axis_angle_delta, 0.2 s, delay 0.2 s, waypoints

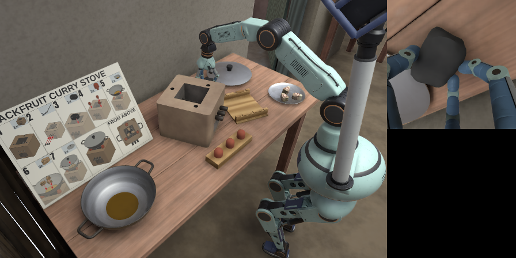R 622 -141 39, 8 2 -100, 97 24 8, 43, tips 0 -55 147, 12 12 145, -13 11 144. Base. Camera 14 1025 899, 37 -64 -68, -87 -50 0

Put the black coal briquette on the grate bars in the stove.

position: -0.1 0.6 2.7; rotation: 0.46 0.79 0.40 0.2; gripper: 2.9; thumb: 0.0 1.7 -0.1; index: -0.6 -1.4 -0.5; middle: 0.4 -1.1 -0.4
base: 0.0 0.0 0.0
